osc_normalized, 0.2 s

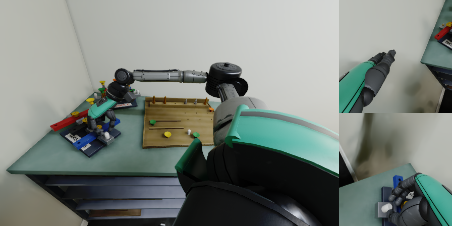R 472 -212 965, -1 0 -100, 37 93 0, 14, tips 15 32 124, 24 61 125, 6 61 125, -10 40 66, -21 39 60. L 392 126 1191, 0 1 -100, -100 0 0, 29, tips 55 -104 74, 27 -143 97, 4 -154 102, -17 -142 101, -39 -120 88. Base. Head -55 31. Camera 110 -74 1305, 42 -70 -58, -81 -57 11

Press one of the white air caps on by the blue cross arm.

[-0.001, -0.003, -0.015, 0.000, 0.000, 0.000, 0.83, 0.001, 0.011, 0.000, 0.000, -0.015, 0.000, 0.000, -0.015, 0.000, 0.000, 0.000, 0.000, 0.000, 0.000, 0.000, 0.000, 0.000, 0.000, 0.000, 0.000, 0.000, 0.39, 0.000, 0.000, 0.000, 0.000, 0.000, 0.000, 0.000, 0.000, 0.000, 0.000, 0.000, 0.000, 0.000, 0.000, 0.000, 0.000, 0.000, 0.000, 0.000, 0.000]
